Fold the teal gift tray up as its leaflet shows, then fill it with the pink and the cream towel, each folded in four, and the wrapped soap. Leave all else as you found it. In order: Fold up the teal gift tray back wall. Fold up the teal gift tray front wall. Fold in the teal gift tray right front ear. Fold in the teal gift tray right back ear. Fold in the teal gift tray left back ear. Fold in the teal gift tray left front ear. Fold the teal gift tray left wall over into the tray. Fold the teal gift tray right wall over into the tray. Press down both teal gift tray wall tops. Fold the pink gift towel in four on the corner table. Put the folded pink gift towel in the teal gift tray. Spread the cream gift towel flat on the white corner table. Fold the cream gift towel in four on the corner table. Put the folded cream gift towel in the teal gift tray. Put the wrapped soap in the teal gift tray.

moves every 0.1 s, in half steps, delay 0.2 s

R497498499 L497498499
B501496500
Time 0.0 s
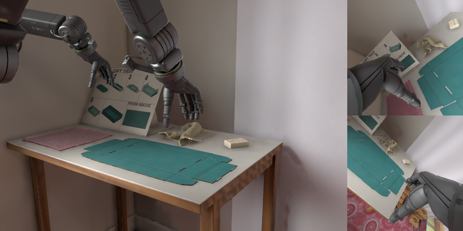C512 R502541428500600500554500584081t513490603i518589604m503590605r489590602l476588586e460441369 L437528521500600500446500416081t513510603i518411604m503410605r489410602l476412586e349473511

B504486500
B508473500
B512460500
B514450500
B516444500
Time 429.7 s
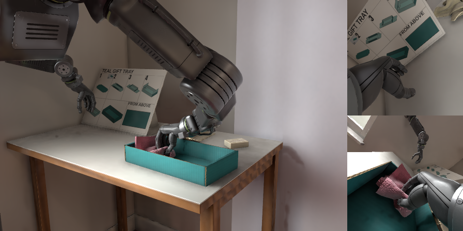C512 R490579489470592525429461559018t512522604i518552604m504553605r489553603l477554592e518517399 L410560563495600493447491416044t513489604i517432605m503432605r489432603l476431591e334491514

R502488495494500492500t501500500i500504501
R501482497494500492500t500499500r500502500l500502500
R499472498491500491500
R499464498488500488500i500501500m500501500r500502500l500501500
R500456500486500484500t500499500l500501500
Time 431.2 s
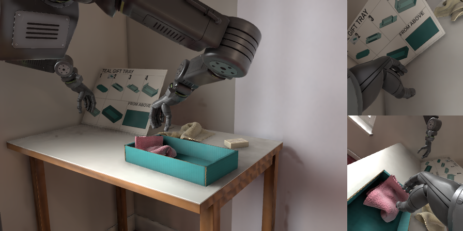C512 R488560490495600504424494564033t512516604i518563605m504562605r489563603l477564592e528500406 L410560563495600493447491416044t513489604i517432605m503432605r489432603l476431591e334491514

hold
hold
R498498501
R495500504
R489500509499500498500
R482502513t500499500m500501500l500501500
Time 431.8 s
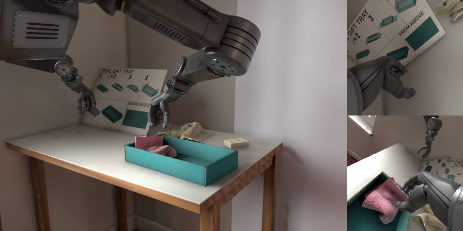C512 R487558491496600503424495564033t512516604i518563605m504562605r489563603l477564592e528500407 L410560562495600493447491416044t513489604i517432605m503432605r489432603l476431591e334491514

R477504517498498496500
R472508521i500501500
R471512524498498496500
R471514524r500501500
R474516520497500497500
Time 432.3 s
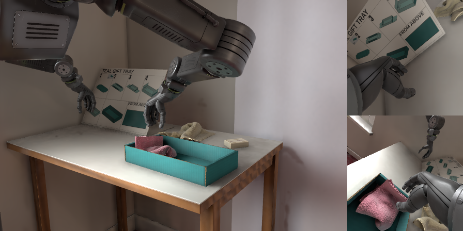C512 R484559495497600502423497564035t512516604i518563605m504563605r489563603l477565592e527501411 L410560563495600493447491416044t513489604i517432605m503432605r489432603l476431591e334491514

R475516518
R480518515498500496500
R484520514498498496500
R486524513
R489528509
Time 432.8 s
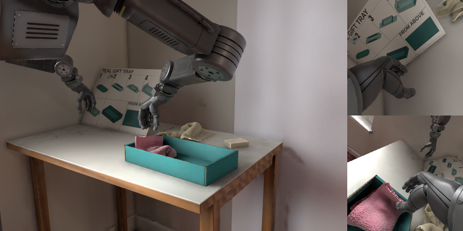C512 R479563499499600500423500563035t512516604i518563605m504563605r489564603l477565592e523503417 L410560563495600493447491416044t513489604i517432605m503432605r489432603l476431591e334491514

R491532509
R493536505
R493538505
R493538505
R495536504
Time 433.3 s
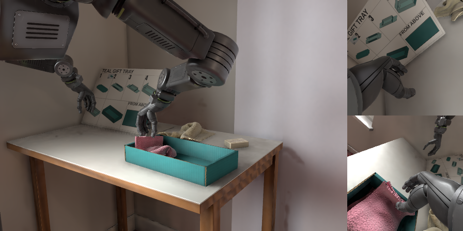C512 R477569501500600499422501563035t512516604i518563605m504563605r489564603l477565592e520506421 L410560563495600493447491416044t513489604i517432605m503432605r489432603l476431591e334491514

R493532503
R489524505
R488514508
R488506508
R490502507
